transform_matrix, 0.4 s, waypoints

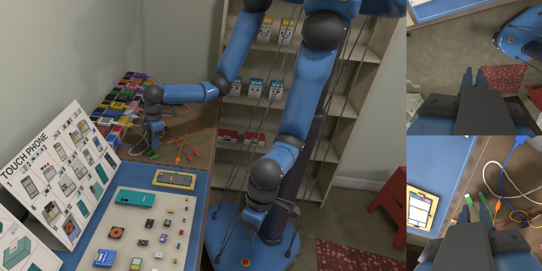R 510 -73 63, 0 0 -100, 26 -97 0, 25. L 325 468 112, 0 0 -100, -72 -70 0, 13. Base. Camera 656 936 792, -28 -78 -55, -96 28 8
right matrix: 0.967 0.256 0.000 0.510 0.256 -0.967 -0.002 -0.073 0.000 0.002 -1.000 0.063; gripper: 0.025
left matrix: 0.697 -0.717 -0.002 0.325 -0.717 -0.697 -0.001 0.468 0.000 0.002 -1.000 0.112; gripper: 0.013
base: 0.000 0.000 0.000

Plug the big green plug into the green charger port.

right matrix: 0.965 0.261 0.000 0.514 0.261 -0.965 -0.001 -0.058 0.000 0.001 -1.000 0.064
left matrix: 0.697 -0.717 -0.001 0.324 -0.717 -0.697 -0.002 0.468 0.000 0.002 -1.000 0.112
